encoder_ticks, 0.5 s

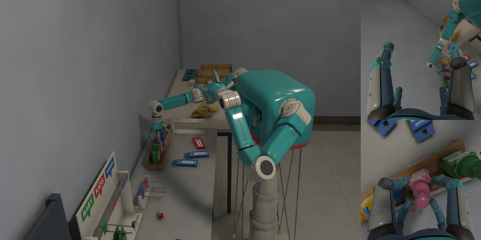R joints 45 46 -36 68 61 -90 23, 537 -390 951, 2 1 -100, 100 -8 2, 60, tips 0 -37 123, 37 0 123, 0 36 123, -37 0 123. L joints 52 41 -7 125 -74 58 -110, 348 70 1419, 3 -100 -7, -97 -1 -22, 126, tips 0 73 123, 73 0 123, 0 -73 123, -73 0 123. Torso joints 587. Base. Camera 817 1456 1956, -20 -88 -43, -97 25 -5
2561,2567,1635,2823,2737,1029,2314,60,0,-37,123,37,0,123,0,36,123,-37,0,123,2639,2513,1974,3474,1211,2710,800,126,0,73,123,73,0,123,0,-73,123,-73,0,123,587,0,0,2048

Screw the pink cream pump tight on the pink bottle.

2588,2595,1561,2822,2793,1066,1648,60,0,-38,123,37,0,123,0,36,123,-37,0,123,2639,2513,1973,3474,1211,2710,800,126,0,73,123,73,0,123,0,-73,123,-73,0,123,587,0,0,2048
